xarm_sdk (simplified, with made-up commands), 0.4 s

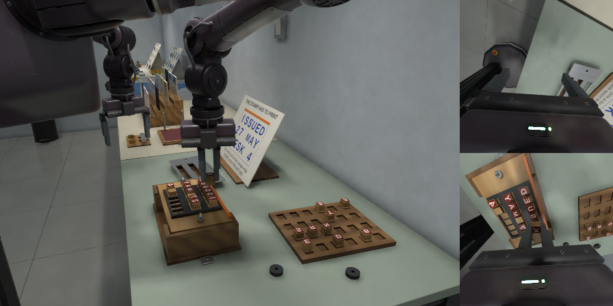R 330 -133 896, 0 0 -100, 78 -62 0, 17. L 330 256 891, 0 0 -100, 99 -13 0, 110. Base. Camera -87 -661 1203, 63 69 -36, 74 -67 -1
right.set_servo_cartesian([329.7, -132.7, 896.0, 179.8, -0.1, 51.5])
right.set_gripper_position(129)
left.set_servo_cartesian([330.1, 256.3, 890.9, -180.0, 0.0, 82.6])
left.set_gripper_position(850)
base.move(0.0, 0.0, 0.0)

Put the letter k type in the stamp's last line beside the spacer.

right.set_servo_cartesian([274.2, -74.3, 887.9, 180.0, 0.1, 66.2])
right.set_gripper_position(0)
left.set_servo_cartesian([330.0, 256.8, 890.9, -180.0, 0.0, 82.5])
base.move(-0.1, 0.0, 0.0)
